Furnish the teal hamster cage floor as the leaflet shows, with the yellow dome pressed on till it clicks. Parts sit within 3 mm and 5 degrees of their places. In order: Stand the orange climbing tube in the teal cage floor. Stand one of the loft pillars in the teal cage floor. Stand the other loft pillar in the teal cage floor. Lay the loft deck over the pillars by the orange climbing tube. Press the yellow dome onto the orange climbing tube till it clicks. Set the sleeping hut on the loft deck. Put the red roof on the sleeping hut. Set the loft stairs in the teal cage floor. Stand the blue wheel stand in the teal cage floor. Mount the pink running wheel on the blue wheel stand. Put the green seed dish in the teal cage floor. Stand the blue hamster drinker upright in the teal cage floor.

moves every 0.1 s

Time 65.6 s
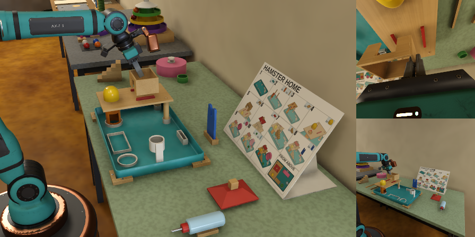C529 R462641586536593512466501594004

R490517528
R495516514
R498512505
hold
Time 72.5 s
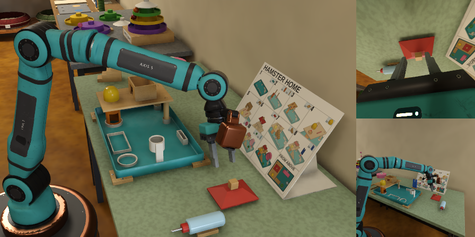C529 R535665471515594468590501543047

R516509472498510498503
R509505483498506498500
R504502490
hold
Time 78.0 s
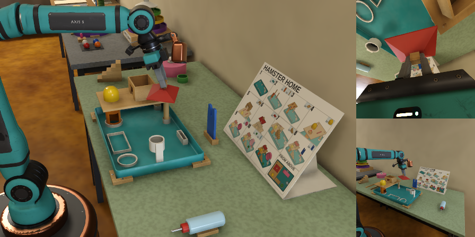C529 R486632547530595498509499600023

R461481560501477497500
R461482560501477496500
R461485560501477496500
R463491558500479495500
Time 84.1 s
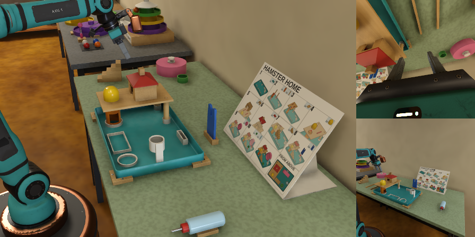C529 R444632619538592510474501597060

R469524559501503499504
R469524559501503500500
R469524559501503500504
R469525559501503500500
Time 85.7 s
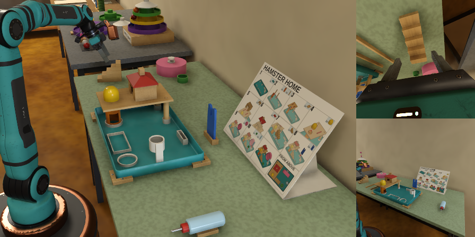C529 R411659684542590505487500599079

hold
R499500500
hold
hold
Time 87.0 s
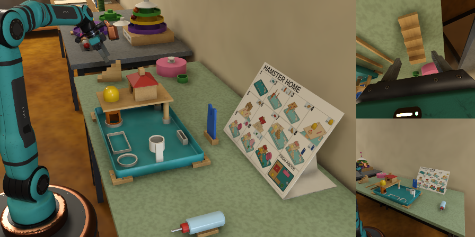C529 R411659684542591506487500599079

R504508499
R509518499
R515529500
R518535500
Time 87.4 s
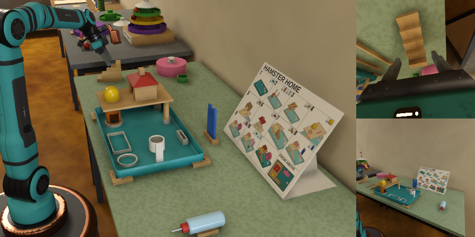C529 R414665685542591505487500599079

R517533500
R514528500
R509518500
R505511499
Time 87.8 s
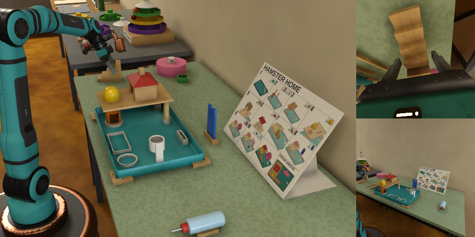C529 R418674685542591505487500599079

R503505499
R501501499
hold
R500498499500500500463
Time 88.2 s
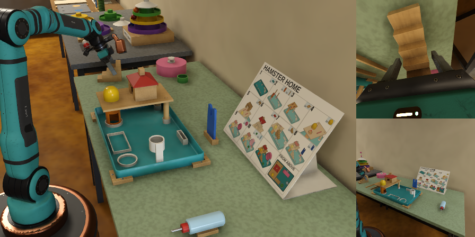C529 R419676685542591505487500599079

hold
hold
hold
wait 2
R500489495500499500500
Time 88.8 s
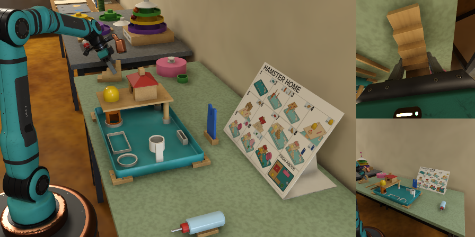C529 R419675685542591505487500599054

R500478489500497501500
R500468474499492502500
R500464458498486504500
R500464444497482505500
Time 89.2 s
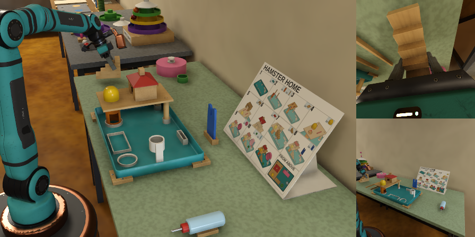C529 R419667677539592508477501597054

R500466436497479505500
R501469433497479505500
R501471432497478504500
R500472432497478504500
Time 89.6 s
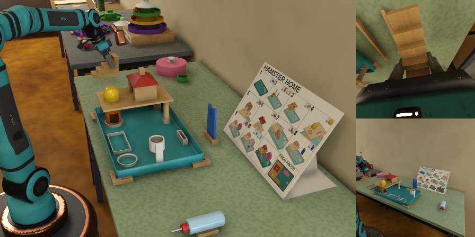C529 R420657656531594513454503589054

R500472432497477504500
R500472432498477504500
R500472432498477503500
R500473432499477503500
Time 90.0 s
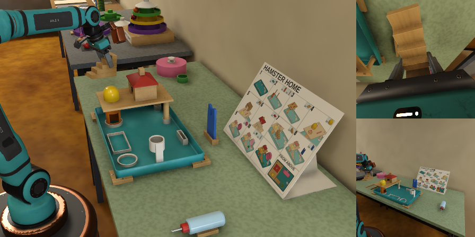C529 R420648634523596518433502574054

R500473432499477503500
R501473432500477503500
R501472432500477502500
R501472432501477502500
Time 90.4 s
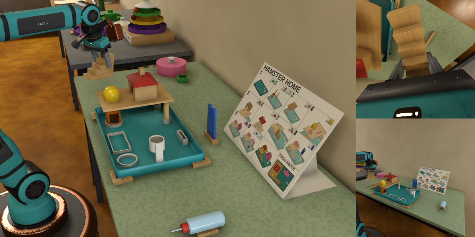C529 R421640612514596524416499554054

R502472432501477501500
R504473434501477501500
R505474436501478501500
R507475439502479500500
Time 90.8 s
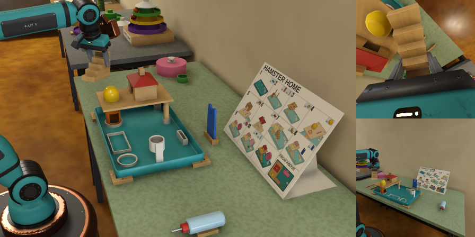C529 R422631591506596529405497531054

R508476440502479500500
R510476441502479500500
R512476442502480500500
R516476442503480500500
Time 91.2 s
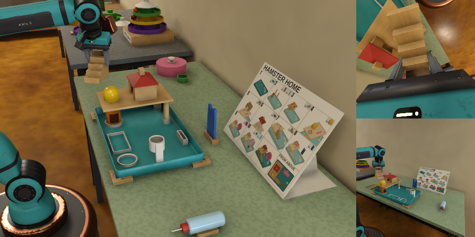C529 R426624573500594533400497508054

R520476442503479500500
R524478441504478500500
R528490442504478500500
R530507444505479500500
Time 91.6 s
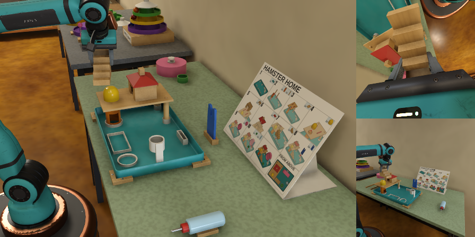C529 R433618554492592537401498484054

R527530452504483500500
R522549462503487500500
R515562474502491500500
R510569482501494500500
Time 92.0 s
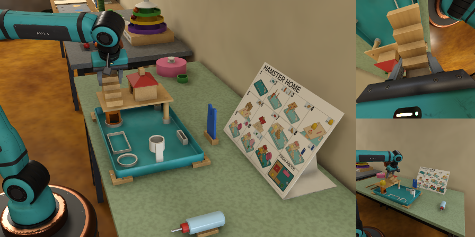C529 R441633543486591540405499469054

R506571488500496499500
R504572491500497499500
R502569494
R501563497
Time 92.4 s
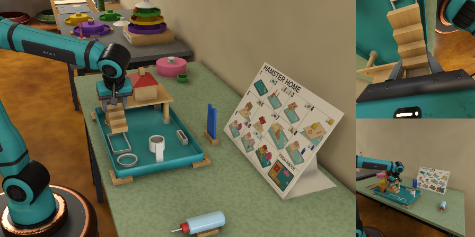C529 R442656540485590540406499466054

R500551498
R499537499
R499523499500500500500
R499512500
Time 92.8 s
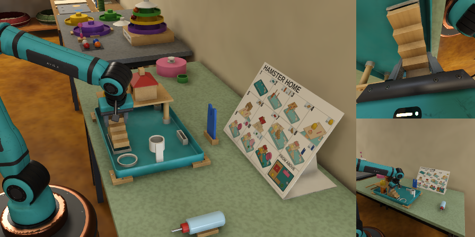C529 R442669540485591540406499466054

R499505500
hold
R499500500
hold
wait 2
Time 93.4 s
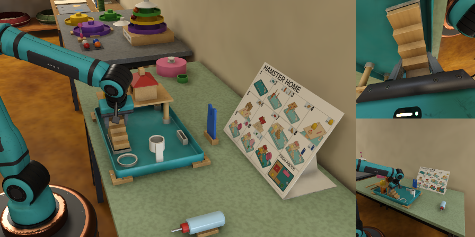C529 R442670540485591540406499466054

hold
R498499500
hold
R498499501
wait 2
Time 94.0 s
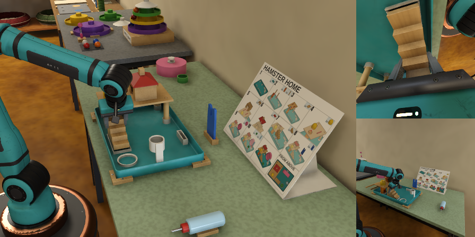C529 R442670540485591540406499466054

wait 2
R499500500
R499501501
R499502501
R499503501
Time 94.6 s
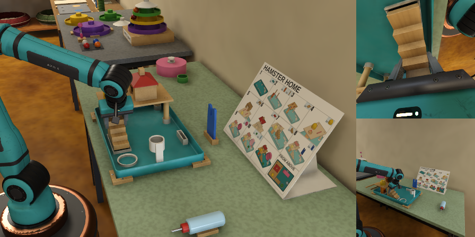C529 R442671541485591540406499466054

R499504500
R499504500
R499505500
R499505500
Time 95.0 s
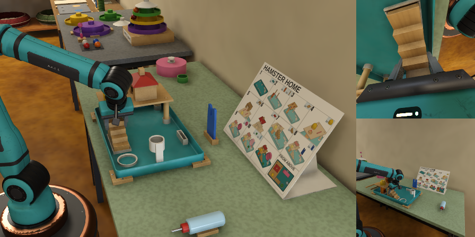C529 R442673541485591540406499466054

R499505500501500500500
R499504500
R499504500
hold
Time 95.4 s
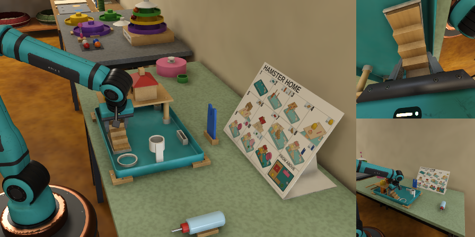C529 R442674541485590540406500466054

R499502500
hold
hold
R499499500500500500500
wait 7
R499499500500500500513
hold
hold
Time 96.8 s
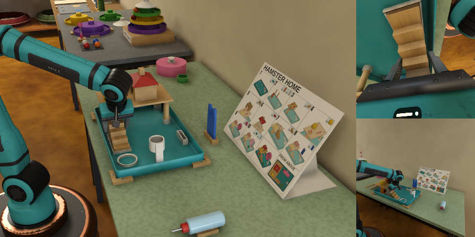C529 R442674541485590540406500466067

hold
hold
R499492499
R499482499
R505471491499504500500
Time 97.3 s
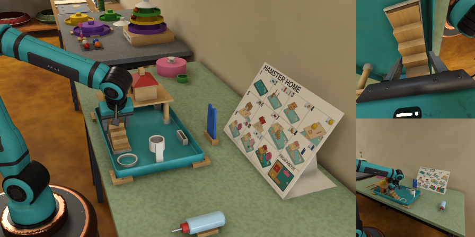C529 R442671540485590540406500466067

R512464480497509500503
R520467468496516501500
R526475459494521501500
R530484457494524501500
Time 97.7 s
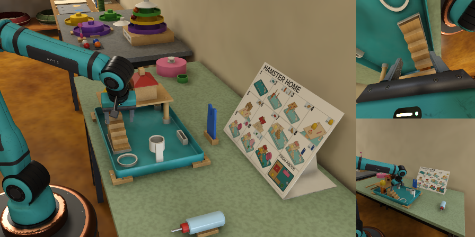C529 R449661531491592538402498483070

R532490458494525500503
R535492466495525500500
R537493476495525499500
R540492486496525499500
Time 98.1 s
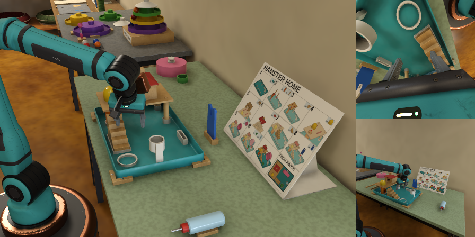C529 R461659520501594534401497511073

R542492494496525499504
R544492500497525499500
R545492504498526498500
R546491508498526497500
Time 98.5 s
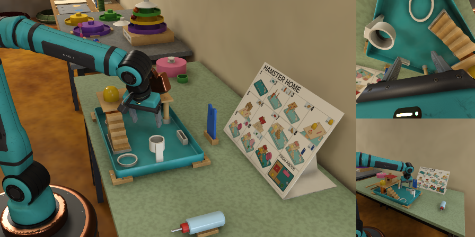C529 R475657520510595529408498538077

R546490512499526497503
R547490515500525497500
R548490517501525497500
R549490519501525496500
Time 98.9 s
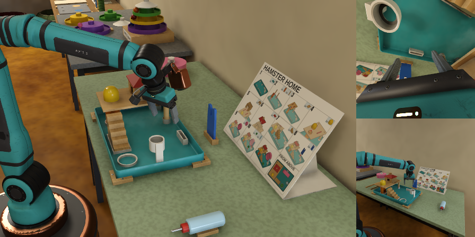C529 R490654525520595524422500563080

R549490521502526496503
R549490523502525495500
R549490524503525495500
R548490524504524495500
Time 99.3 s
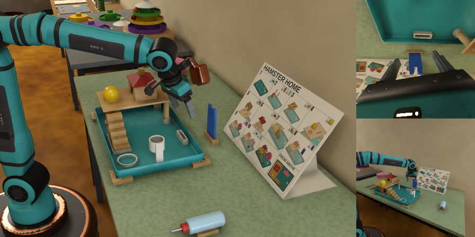C529 R507651532530593519443502582083

R546490524504523495500
R539491520504520495500
R531493517503515496503
R520494511503510497500
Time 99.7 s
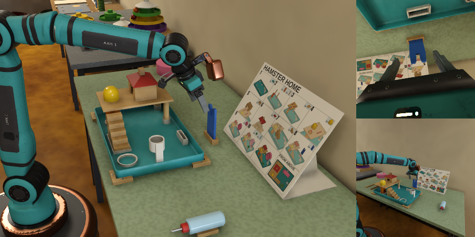C529 R519649538538591515462500592086

R511496507502506498500
R505497503
hold
R500498501
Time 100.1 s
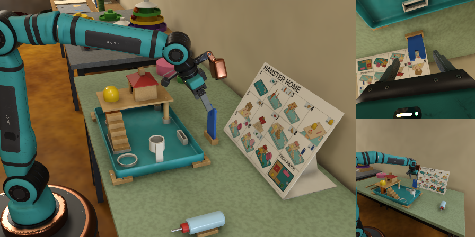C529 R522648539539591515465499594086

hold
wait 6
R502507502
R506517505500501499500
R512529507
